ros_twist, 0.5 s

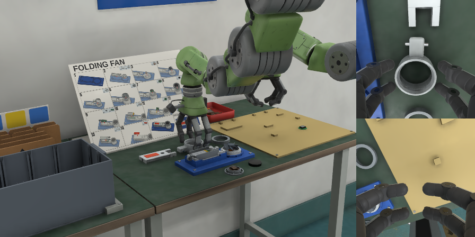R 438 -270 906, 0 0 -100, -54 -84 0, 17, tips 18 -17 130, 18 17 130, -18 17 130, -18 -17 130. L 564 -77 809, -1 0 -100, 97 -24 -1, 60, tips 18 38 146, 18 -38 147, -18 -38 147, -18 38 147. Base. Camera -369 913 1327, 68 -67 -31, -71 -70 -3

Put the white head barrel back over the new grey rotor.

right_twist: {linear: {x: 0.000, y: 0.000, z: 0.000}, angular: {x: 0.00, y: 0.00, z: 0.00}}
right_gripper: {position: 0.018}
right_thumb: {thumb_x: 0.000, thumb_y: 0.000, thumb_z: 0.000}
right_index: {index_x: 0.000, index_y: 0.000, index_z: 0.000}
right_middle: {middle_x: 0.000, middle_y: 0.000, middle_z: 0.000}
right_ring: {ring_x: 0.000, ring_y: 0.000, ring_z: 0.000}
left_twist: {linear: {x: 0.000, y: -0.001, z: -0.008}, angular: {x: 0.00, y: 0.00, z: 0.00}}
left_gripper: {position: 0.052}
left_thumb: {thumb_x: 0.000, thumb_y: -0.010, thumb_z: 0.000}
left_index: {index_x: 0.000, index_y: 0.011, index_z: 0.000}
left_middle: {middle_x: 0.000, middle_y: 0.010, middle_z: 0.000}
left_ring: {ring_x: 0.000, ring_y: -0.011, ring_z: 0.000}
cmd_vel: {linear: {x: 0.000, y: 0.000}, angular: {z: 0.000}}
